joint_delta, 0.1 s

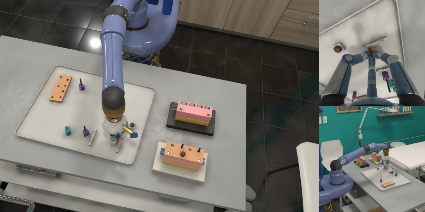R joints 0 68 27 39 -27 76 73, 700 94 843, 1 -1 -100, 57 -82 2, 4, tips 0 -11 147, 8 5 147, -7 4 146. Torso joints 483. Base. Camera 1162 271 1805, -56 -3 -83, -20 98 9

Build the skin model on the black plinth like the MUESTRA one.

R495479502488505531484496t500504498i494496497m505497497
